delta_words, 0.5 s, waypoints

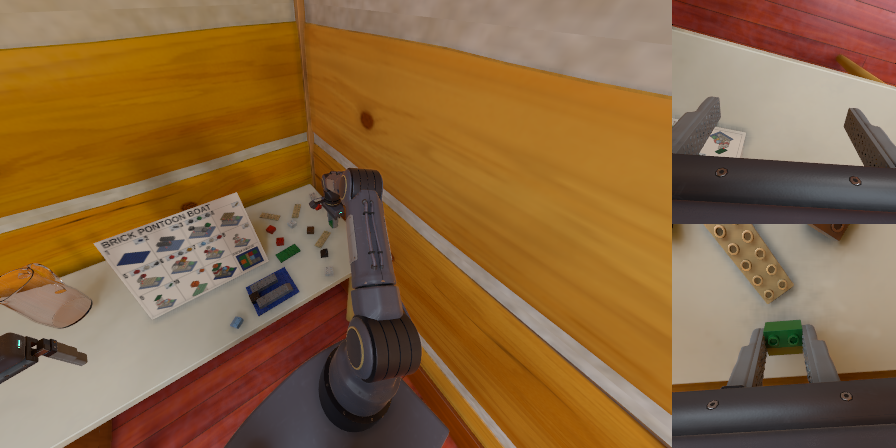R -14 734 690, 0 100 0, -55 0 84, 30. L -537 492 62, 0 100 0, -74 0 -68, 110. Base. Camera 1523, 0 73 68, 100 0 0

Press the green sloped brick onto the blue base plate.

R left 119 up 22 near 145 ccw 1 close 30 L left 1 near 1 tipaway 0 B500500500
